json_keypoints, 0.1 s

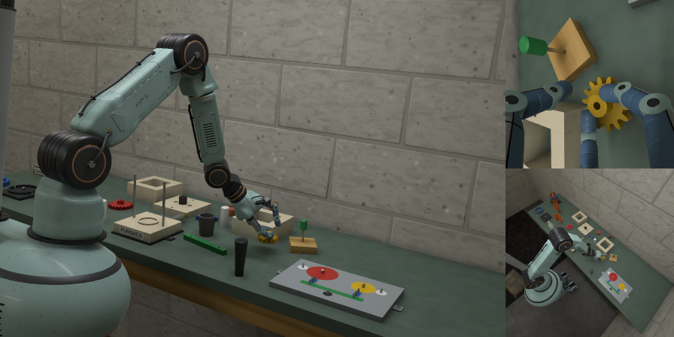R 542 -195 71, 54 -44 -72, -56 45 -70, 29, tips 0 -28 146, 17 10 147, -17 9 147. Base. Camera -798 -892 606, 84 49 -23, 51 -86 7
{"arm": {"points": [476.7, -142.4, 156.6, 555.3, -206.3, 87.7, 527.9, -184.1, 53.4], "thumb": [0.0, -28.4, 146.4], "index": [17.2, 9.8, 146.6], "middle": [-17.5, 8.9, 146.7]}, "base": [0.0, 0.0, 0.000]}

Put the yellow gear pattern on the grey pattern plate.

{"arm": {"points": [476.0, -144.5, 157.5, 550.5, -205.1, 83.5, 531.4, -189.6, 59.6], "thumb": [0.0, -28.5, 146.4], "index": [6.7, 8.6, 142.5], "middle": [-6.8, 8.1, 142.5]}}
